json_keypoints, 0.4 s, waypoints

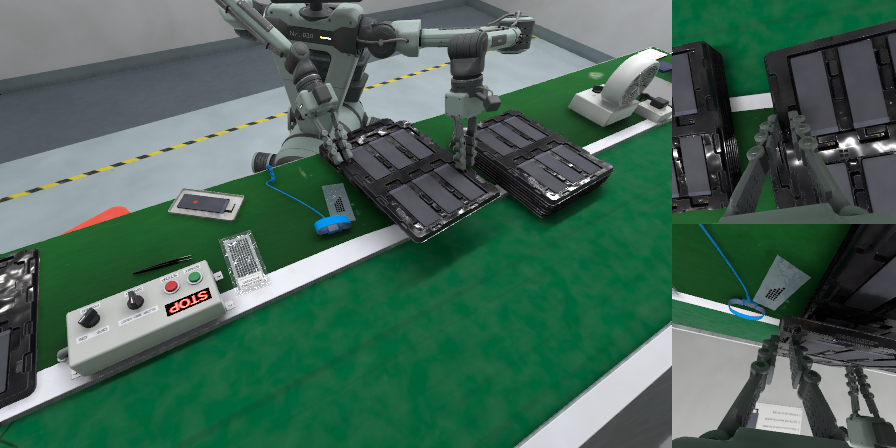R 518 209 116, 51 61 -61, -77 64 -1, 16. L 444 494 113, 22 27 -94, 77 -64 0, 16. Camera 1167 370 631, -63 -16 -76, -28 96 2
{"right": {"points": [456.8, 135.9, 189.1, 531.8, 197.2, 115.9, 503.8, 220.4, 115.7]}, "left": {"points": [417.7, 462.3, 225.6, 457.9, 482.6, 112.9, 430.1, 505.8, 113.0]}}

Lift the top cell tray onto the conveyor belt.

{"right": {"points": [524.1, 173.7, 184.1, 596.5, 239.7, 114.0, 581.5, 253.0, 114.0]}, "left": {"points": [493.5, 502.7, 224.5, 530.5, 529.0, 113.0, 515.4, 542.3, 112.9]}}
